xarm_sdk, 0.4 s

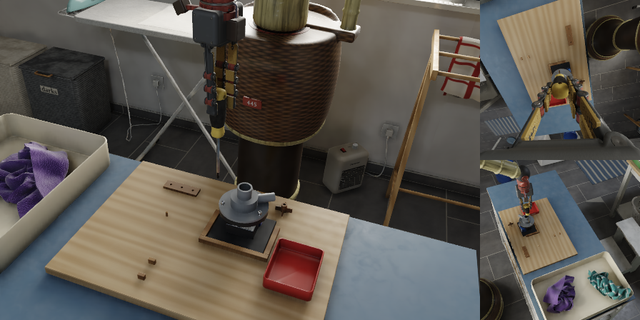R 602 99 333, 3 4 -100, -100 9 -3, 31. Camera 1292 458 759, -74 -33 -59, -44 90 4
arm.set_servo_cartesian([602.4, 99.0, 333.4, -178.3, 2.4, -95.1])
arm.set_gripper_position(199)

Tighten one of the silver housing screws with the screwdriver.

arm.set_servo_cartesian([578.6, 128.7, 325.4, -178.1, -0.8, -45.4])
arm.set_gripper_position(0)
